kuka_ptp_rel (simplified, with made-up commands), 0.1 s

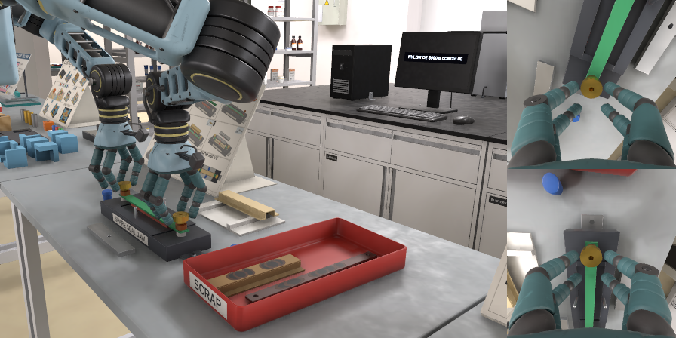R joints 63 40 -96 116 -120 79 78, 352 -105 920, 0 0 -100, -100 -3 0, 34, tips 19 -25 131, 19 25 131, -19 23 130, -19 -23 130. L joints 84 42 -119 120 -112 65 -76, 347 137 921, 0 0 -100, -94 -35 0, 34, tips 18 25 131, 19 -25 131, -19 -23 131, -19 23 131. Torso joints 831. Base. Camera -53 -843 1232, 60 75 -27, 78 -62 0

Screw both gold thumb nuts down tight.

R: PTP_REL {A1 1.36, A2 0.42, A3 -1.69, A4 0.78, A5 0.34, A6 -1.05, A7 -11.91}
R: GRIP(33.1)
R: SET_middle({middle_x 0.0, middle_y 0.9, middle_z 0.8})
L: PTP_REL {A1 -1.19, A2 -0.47, A3 1.20, A4 -0.01, A5 -0.49, A6 0.94, A7 13.31}
L: GRIP(33.1)
